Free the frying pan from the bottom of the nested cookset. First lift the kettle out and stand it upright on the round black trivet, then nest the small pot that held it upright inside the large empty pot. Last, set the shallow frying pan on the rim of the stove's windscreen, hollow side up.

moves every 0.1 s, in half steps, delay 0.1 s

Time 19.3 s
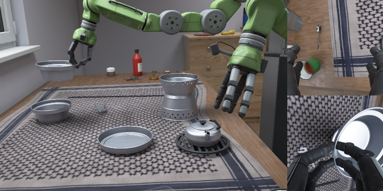C516 R429546550462593497408462493000t519494645i518506646m482506645r482494645e527508559 L551557418463590478511528596126t518574647i518426647m482426647r482574647e635523473

R448468543502506503500
R467476530
R481484520499502503500
R493490508
hold
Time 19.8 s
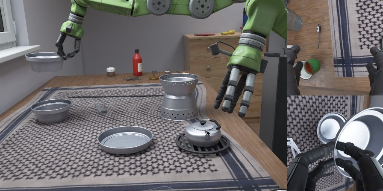C516 R416540561462592499408462497000t519494645i518506646m482506645r482494645e517490564 L550557418463590478511528596126t518574647i518426647m482426647r482574647e635523473

hold
R503498498
hold
hold
hold
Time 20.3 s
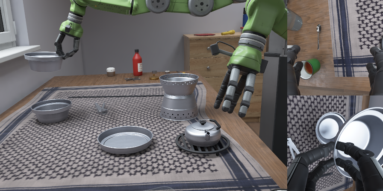C516 R415540561461592499408461497000t519494645i518506646m482506645r482494645e517489564 L550557418463590478511528596126t518574647i518426647m482426647r482574647e635523473

hold
R506496499
hold
R506496499
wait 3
R506498499 L503502501
R507508501 L503512501
R505524502e497536499 L503526501e496524497
